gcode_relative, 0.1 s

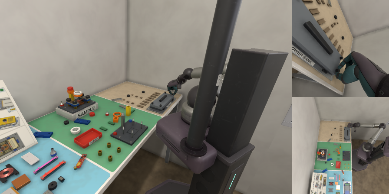R 492 -246 55, 21 -37 -91, 88 47 1, 3, tips 15 33 124, 16 59 126, 6 44 67, -10 42 59, -22 41 54. Base. Camera -301 518 487, 77 -50 -41, -52 -85 6

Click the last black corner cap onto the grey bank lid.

G91 G1 X-0.1 Y0.1 Z0.8 A0.4 B0.3 C0.0 S8.2
M100 (thumb) -0.1 -2.7 0.0
M100 (index) -0.2 2.2 0.1
